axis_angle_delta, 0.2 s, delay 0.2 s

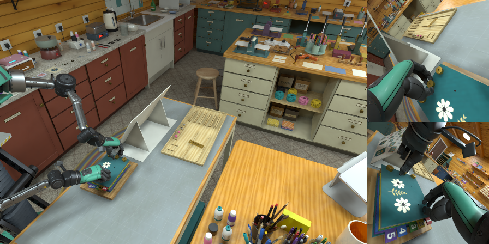R 517 75 81, 32 28 -90, 66 62 43, 3, tips 15 38 124, 23 56 126, 6 56 126, -10 40 66, -21 39 60. L 512 228 79, 0 1 -100, -64 -77 -1, 13, tips 14 -32 125, 23 -61 125, 6 -57 125, -10 -40 59, -21 -39 54. Base. Camera 988 -568 977, -12 78 -61, 99 16 1

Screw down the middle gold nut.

right position: 0.0 -0.2 -0.8; rotation: -0.70 0.70 -0.09 0.7; gripper: 1.7; thumb: -0.1 -1.4 0.3; index: 0.0 -0.1 0.0; middle: 0.0 -0.1 0.0; ring: 0.0 0.0 0.0; little: 0.0 0.0 0.0
left position: 0.3 0.0 -0.2; rotation: 0.01 0.01 -1.00 52.0; gripper: 0.1; thumb: 0.3 -1.4 -0.4; index: 0.0 0.3 0.0; middle: 0.0 0.4 -0.2; ring: 0.0 -0.1 -0.3; little: 0.0 -0.1 -0.2
base: 0.0 0.0 0.0
